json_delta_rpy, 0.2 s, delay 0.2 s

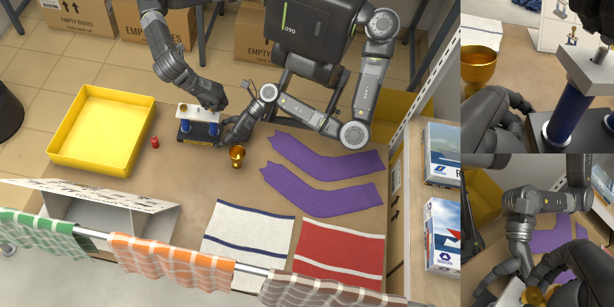R 412 -140 170, -2 3 -100, -50 87 3, 17, tips 15 30 124, 24 61 125, 7 62 125, -10 43 56, -22 42 51. L 405 -122 18, 30 -70 -64, -92 -39 0, 50, tips 15 -3 125, 15 -91 125, 6 -45 63, -10 -43 56, -22 -41 51. Base. Camera 1099 304 1173, -47 -26 -84, -50 87 1

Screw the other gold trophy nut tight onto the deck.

{"right": {"position": {"x": 0.0, "y": 0.2, "z": -2.4}, "grip": 0.02}, "left": {"grip": 0.37}}
